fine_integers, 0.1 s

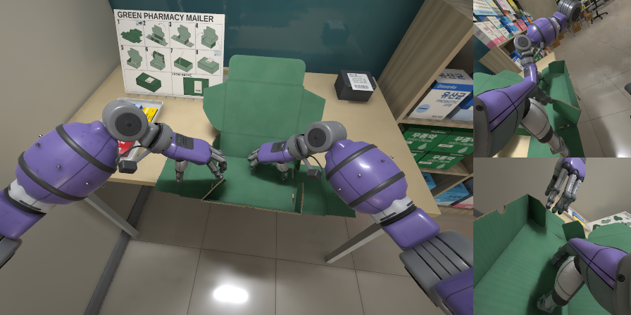R 498 -42 17, 6 0 -100, 22 98 1, 70, tips 16 1 124, 20 84 124, 4 88 125, -12 89 122. L 416 135 93, 1 -3 -100, -26 97 -4, 91, tips 15 7 125, 21 -97 127, 4 -101 125, -12 -101 121. Base. Head 7 53. Camera 141 9 546, 60 7 -79, 12 -99 0
49788,-4247,1660,3352,30605,47,7008,1582,73,12386,2024,8410,12450,418,8752,12506,-1202,8869,12185,41635,13458,9333,-4047,31066,-564,9121,1497,719,12451,2087,-9656,12692,368,-10149,12533,-1227,-10138,12128,0,0,0,1197,9189

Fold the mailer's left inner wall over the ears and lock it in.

49533,-4272,250,3282,30684,-36,6643,1509,656,12449,2123,8725,12499,415,8761,12530,-1206,8852,12185,42542,15970,10833,-4047,31064,-701,9198,1497,728,12459,2142,-10134,12592,362,-10151,12534,-1276,-10183,12197,-1,0,0,1199,9189
